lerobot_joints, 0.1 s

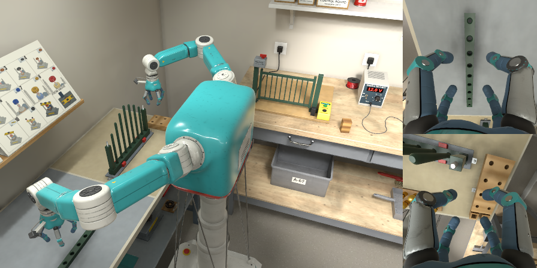R joints 81 76 -78 109 -82 82 -8, 439 -325 217, 1 0 -100, -54 -84 -1, 54, tips 0 -34 123, 33 0 123, 0 34 123, -33 0 123. L joints 68 95 -84 102 -81 69 66, 395 506 149, -1 0 -100, 69 72 -1, 68, tips 0 41 123, 41 0 123, 0 -41 123, -41 0 123. Torso joints 516. Base. Camera -338 1038 1132, 29 -75 -59, -94 -35 -1
{"right_j1.pos": 81.4, "right_j2.pos": 75.8, "right_j3.pos": -77.7, "right_j4.pos": 108.7, "right_j5.pos": -82.3, "right_j6.pos": 82.3, "right_j7.pos": -7.7, "right_grip.pos": 43, "right_thumb_x.pos": 0.0, "right_thumb_y.pos": -34.1, "right_thumb_z.pos": 123.1, "right_index_x.pos": 33.3, "right_index_y.pos": 0.0, "right_index_z.pos": 123.4, "right_middle_x.pos": 0.0, "right_middle_y.pos": 33.7, "right_middle_z.pos": 123.1, "right_ring_x.pos": -33.4, "right_ring_y.pos": 0.0, "right_ring_z.pos": 123.2, "left_j1.pos": 68.4, "left_j2.pos": 94.6, "left_j3.pos": -84.3, "left_j4.pos": 101.9, "left_j5.pos": -81.2, "left_j6.pos": 69.1, "left_j7.pos": 66.3, "left_grip.pos": 54, "left_thumb_x.pos": 0.0, "left_thumb_y.pos": 40.6, "left_thumb_z.pos": 123.5, "left_index_x.pos": 40.5, "left_index_y.pos": 0.0, "left_index_z.pos": 122.8, "left_middle_x.pos": 0.0, "left_middle_y.pos": -40.7, "left_middle_z.pos": 122.8, "left_ring_x.pos": -40.5, "left_ring_y.pos": 0.0, "left_ring_z.pos": 122.8, "t1.pos": 516.5, "forward.pos": 0.0, "left.pos": 0.0, "turn_left.pos": 0.0}

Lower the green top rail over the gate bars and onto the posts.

{"right_j1.pos": 79.1, "right_j2.pos": 82.1, "right_j3.pos": -77.0, "right_j4.pos": 115.5, "right_j5.pos": -82.5, "right_j6.pos": 81.2, "right_j7.pos": -16.6, "right_grip.pos": 44, "right_thumb_x.pos": 0.0, "right_thumb_y.pos": -34.4, "right_thumb_z.pos": 122.8, "right_index_x.pos": 34.3, "right_index_y.pos": 0.0, "right_index_z.pos": 123.5, "right_middle_x.pos": 0.0, "right_middle_y.pos": 34.2, "right_middle_z.pos": 123.1, "right_ring_x.pos": -34.2, "right_ring_y.pos": 0.0, "right_ring_z.pos": 123.3, "left_j1.pos": 68.4, "left_j2.pos": 94.6, "left_j3.pos": -84.3, "left_j4.pos": 101.9, "left_j5.pos": -81.2, "left_j6.pos": 69.1, "left_j7.pos": 66.3, "left_grip.pos": 54, "left_thumb_x.pos": 0.0, "left_thumb_y.pos": 40.7, "left_thumb_z.pos": 122.9, "left_index_x.pos": 40.9, "left_index_y.pos": 0.0, "left_index_z.pos": 122.9, "left_middle_x.pos": 0.0, "left_middle_y.pos": -41.0, "left_middle_z.pos": 122.9, "left_ring_x.pos": -40.9, "left_ring_y.pos": 0.0, "left_ring_z.pos": 122.9, "t1.pos": 516.5, "forward.pos": 0.1, "left.pos": 0.0, "turn_left.pos": 0.0}
